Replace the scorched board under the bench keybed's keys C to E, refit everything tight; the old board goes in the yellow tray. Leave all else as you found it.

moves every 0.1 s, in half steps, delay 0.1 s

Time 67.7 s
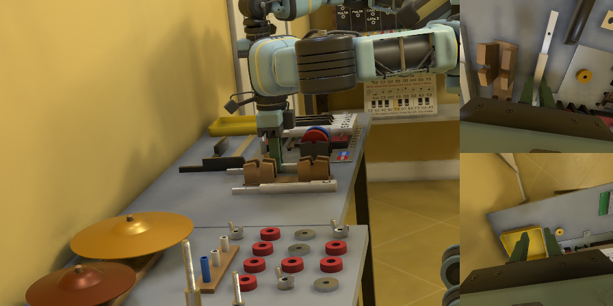C515 R511595760500600500597500475031e584539786 L511617638500600500525500597013e532552565

hold
hold
L500492500
L500470500
L503444503500498500500
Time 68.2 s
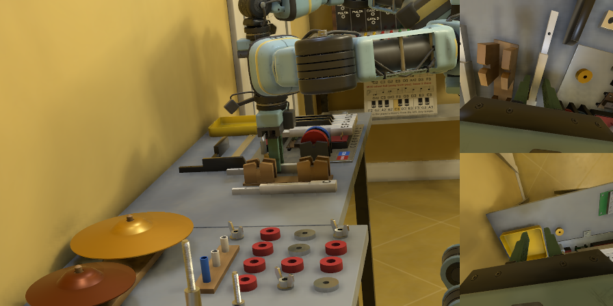C515 R511595760500600500597500475031e584539786 L511617638500600500525500597026e532552565

L508420508500494500500
L522420524500478500500
L543452545500450500500e489466531
L560484564500428500531e482472545
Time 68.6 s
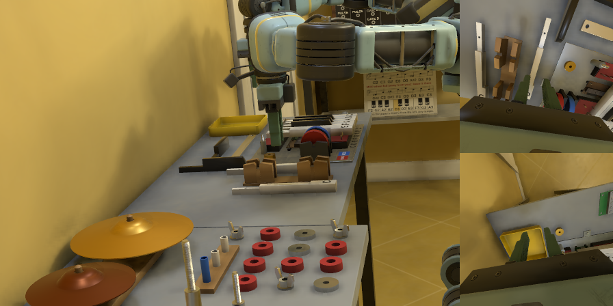C515 R511595760500600500597500475031e584539786 L514602640500600500517500598026e532546566

L566498573502420500500e479478558
L569500574502418500500
L571500574502418500500
L571500574502418500500e486466579
